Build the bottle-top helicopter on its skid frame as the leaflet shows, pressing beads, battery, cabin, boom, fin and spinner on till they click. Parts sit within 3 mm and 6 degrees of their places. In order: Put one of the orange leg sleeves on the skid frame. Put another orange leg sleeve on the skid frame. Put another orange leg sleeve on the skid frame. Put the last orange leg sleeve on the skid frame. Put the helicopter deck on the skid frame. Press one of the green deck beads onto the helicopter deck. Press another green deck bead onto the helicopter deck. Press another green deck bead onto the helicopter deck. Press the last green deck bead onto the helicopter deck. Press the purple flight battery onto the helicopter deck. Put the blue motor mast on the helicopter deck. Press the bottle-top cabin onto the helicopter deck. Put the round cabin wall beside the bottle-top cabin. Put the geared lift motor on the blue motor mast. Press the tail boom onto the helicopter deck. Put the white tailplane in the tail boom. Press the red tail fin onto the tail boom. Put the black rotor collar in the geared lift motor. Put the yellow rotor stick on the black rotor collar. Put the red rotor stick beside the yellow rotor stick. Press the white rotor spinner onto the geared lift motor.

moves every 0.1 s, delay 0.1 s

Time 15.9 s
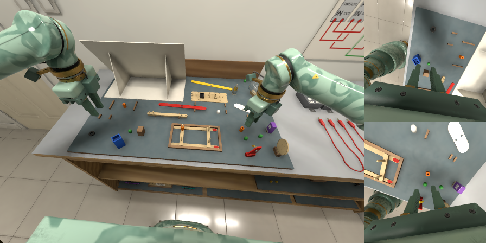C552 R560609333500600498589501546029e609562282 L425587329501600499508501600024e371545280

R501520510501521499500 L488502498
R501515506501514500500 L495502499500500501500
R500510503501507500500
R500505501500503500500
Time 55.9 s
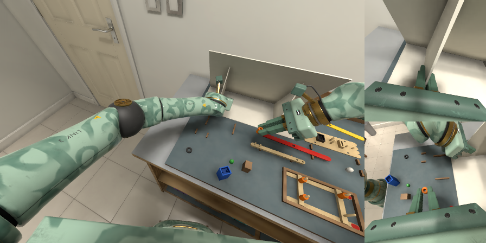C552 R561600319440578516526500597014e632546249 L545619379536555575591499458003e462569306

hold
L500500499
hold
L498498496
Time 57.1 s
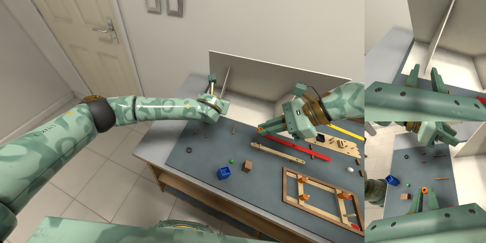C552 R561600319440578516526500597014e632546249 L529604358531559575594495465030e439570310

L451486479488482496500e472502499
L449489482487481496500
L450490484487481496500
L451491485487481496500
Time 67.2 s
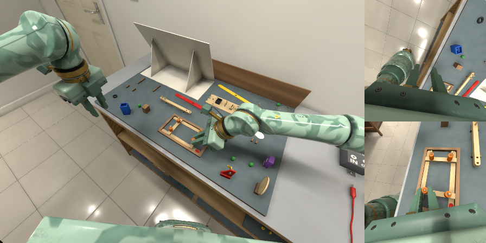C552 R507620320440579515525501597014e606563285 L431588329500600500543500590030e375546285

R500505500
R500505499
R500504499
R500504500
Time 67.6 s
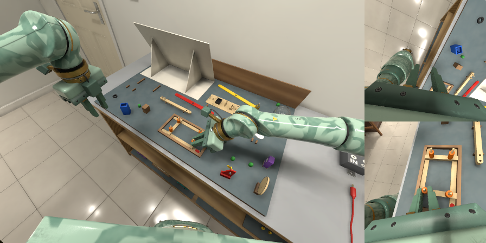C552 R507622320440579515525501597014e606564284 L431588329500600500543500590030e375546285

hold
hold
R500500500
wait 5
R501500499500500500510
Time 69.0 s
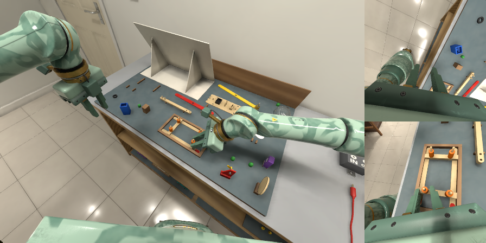C552 R507623320440579515525501597024e606564284 L431588329500600500543500590030e375546285

R501482501500500499500
R503474503
R511474511499502496500
R526483526497505490500
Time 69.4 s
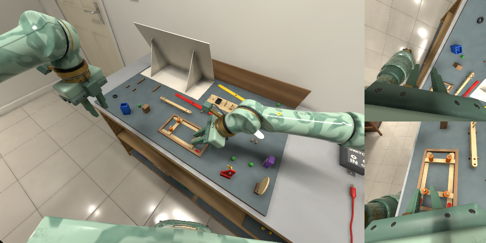C552 R508616321441579515525500597024e607560285 L431588329500600500543500590030e375546285

R538492538495507486500
R542498542495508485500
R543502542495508485500
R544504543494509485500
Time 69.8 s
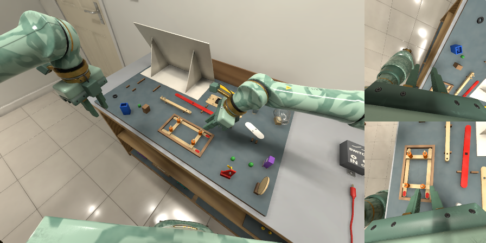C552 R521611335457589515534501594024e606551288 L431588329500600500543500590030e375546285

R544504542493509485500
R543504541493508485500
R542505540493508485500
R541506538493508485500
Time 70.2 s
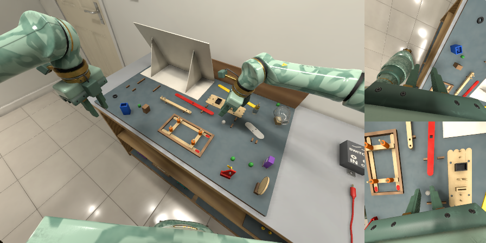C552 R542613355480598508547502588024e595544296 L431588329500600500543500590030e375546285

R537507535494507487500
R529508528495506490500
R521508519497504492500
R513507510499502495500
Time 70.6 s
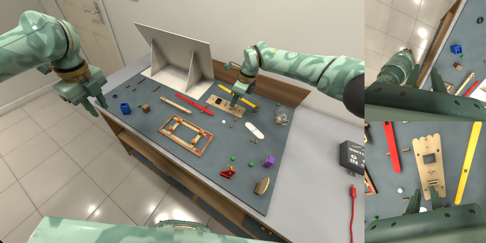C552 R556616368496600500555502583024e580545302 L431588329500600500543500590030e375546285

R506506504500501497500
hold
R500501501500500499500
hold
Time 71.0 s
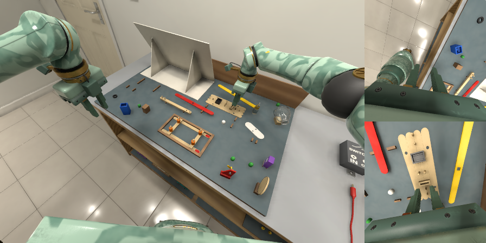C552 R558618370500600499556501583024e577547303 L431588329500600500543500590030e375546285

hold
R501500499
hold
hold
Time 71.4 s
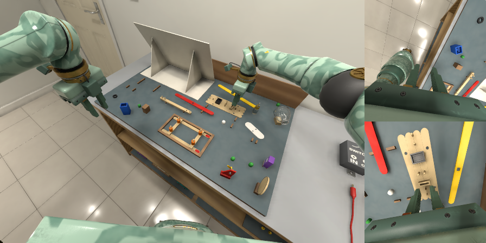C552 R558618370500600499556501583024e577547303 L431588329500600500543500590030e375546285

R500499500500500500540
R500499500500500500540
R500499499500500500540
R500500499500500500529
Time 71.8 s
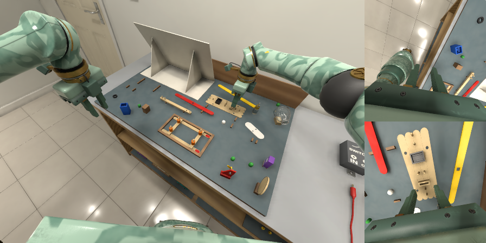C552 R558618371500600499556501583059e577547303 L431588329500600500543500590030e375546285

hold
hold
R500501500
R500505499
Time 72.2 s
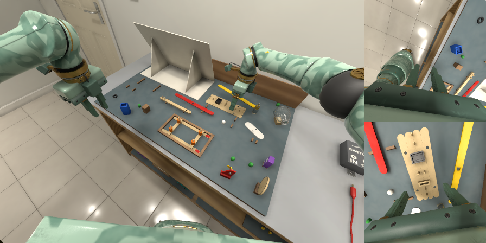C552 R558618370500600499556501583088e577547303 L431588329500600500543500590030e375546285

R500511499500501501500
R500516499
R499517499
R499516499
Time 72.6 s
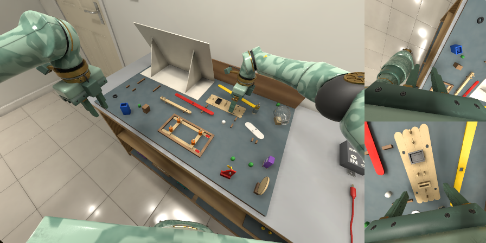C552 R558623370499600499557501582088e576550303 L431588329500600500543500590030e375546285

R500512499
R501507500
R500503500
hold
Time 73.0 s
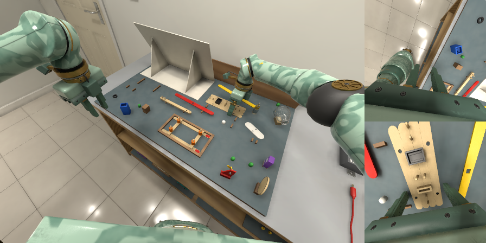C552 R558628370499600499557501582088e574553303 L431588329500600500543500590030e375546285

R500501500
hold
hold
R500501499500500500460
R500501499500500500460
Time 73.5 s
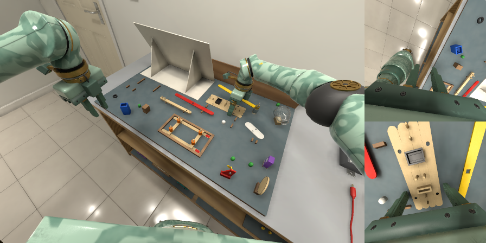C552 R558628370499600499557501582086e574553303 L431588329500600500543500590030e375547285

R500501499500500500460
R500501499500500500490
R500498499500500500490
R499493498500500500490
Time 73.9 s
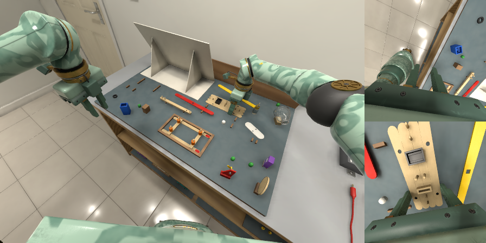C552 R558628370499600499557501582073e575553303 L431588329500600500543500590030e375546285

R495487495
R487483489
R477481481
R469481474
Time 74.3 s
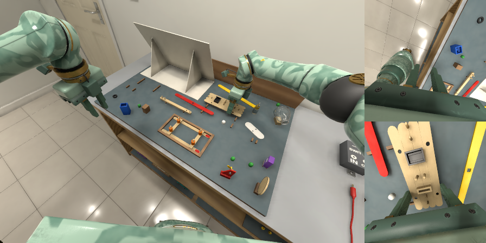C552 R552622366500600500557500582073e581547302 L431588329500600500543500590030e375546285

R464482469
R461483467
R461485467
R461486467
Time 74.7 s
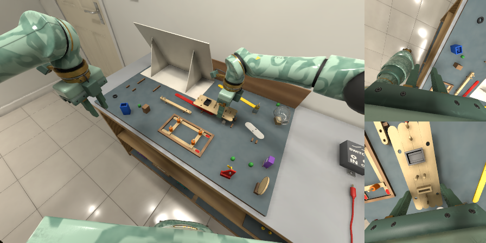C552 R539616354500600500557500582073e584542301 L431588329500600500543500590030e375546285

R460487466
R459488466
R460490467
R461494467
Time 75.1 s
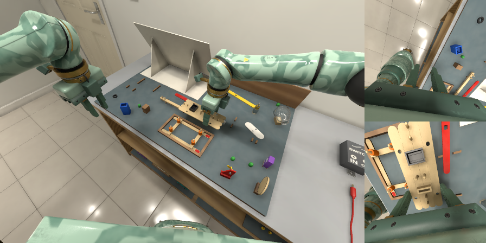C552 R520610338500600500557500582073e581538302 L431588329500600500543500590030e375546285

R466499471
R475506478500499501500
R483509484
R491510491
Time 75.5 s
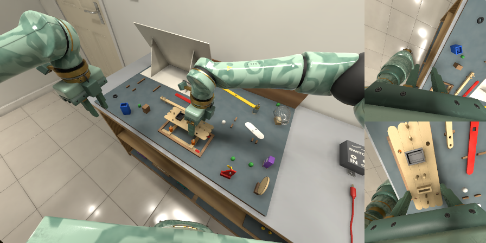C552 R510611329500600500557500582073e576539304 L431588329500600500543500590030e375546285

R496507497
hold
R500500500
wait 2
R501501499
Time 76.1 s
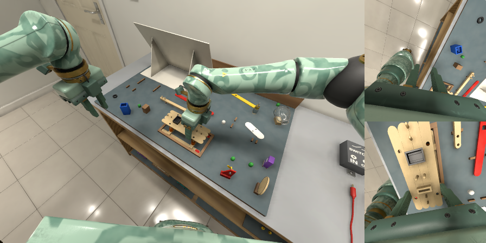C552 R508614328500600500556501583073e574541304 L431588329500600500543500590030e375546285

R501503499500500499500
R501504500499501499500
R500504500
R500505500
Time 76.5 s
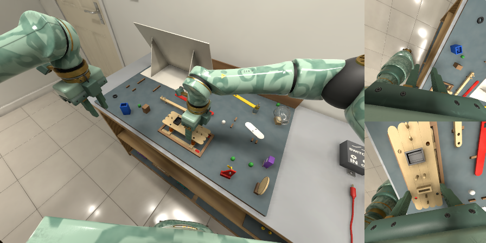C552 R508616328501600498557501582073e574542304 L431588329500600500543500590030e375546285

R501505500
R500505499
R500504499
R500504499
